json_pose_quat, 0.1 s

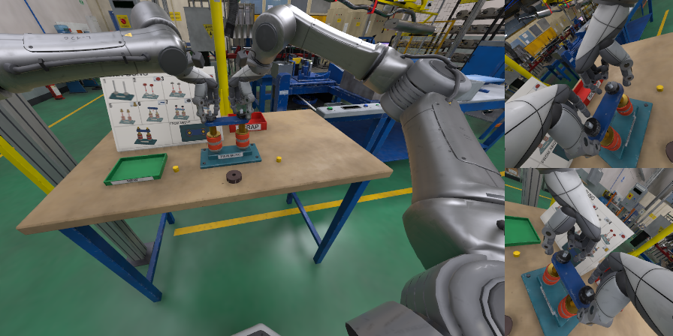R 665 -158 168, -1 0 -100, 93 38 0, 33, tips 13 18 134, 16 88 136, 6 47 80, -11 44 71. L 678 -59 168, 0 0 -100, -77 64 0, 31, tips 13 -18 134, 16 -83 136, 7 -47 80, -11 -43 71. Base. Camera 138 -27 372, 74 -24 -63, -30 -95 0
{"right": {"position": [0.665, -0.158, 0.168], "rotation": [0.003, -0.559, -0.829, 0.000], "gripper": 0.033, "thumb": [0.013, 0.018, 0.134], "index": [0.016, 0.088, 0.136], "middle": [0.006, 0.047, 0.080], "ring": [-0.011, 0.044, 0.071]}, "left": {"position": [0.678, -0.059, 0.168], "rotation": [0.001, 0.425, -0.905, 0.000], "gripper": 0.031, "thumb": [0.013, -0.018, 0.134], "index": [0.016, -0.083, 0.136], "middle": [0.007, -0.047, 0.080], "ring": [-0.011, -0.043, 0.071]}, "base": [0.000, 0.000, 0.000]}

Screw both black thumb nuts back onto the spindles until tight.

{"right": {"position": [0.667, -0.160, 0.169], "rotation": [0.000, -0.559, -0.829, -0.001], "gripper": 0.032, "index": [0.016, 0.085, 0.136]}, "left": {"ring": [-0.011, -0.044, 0.071]}}
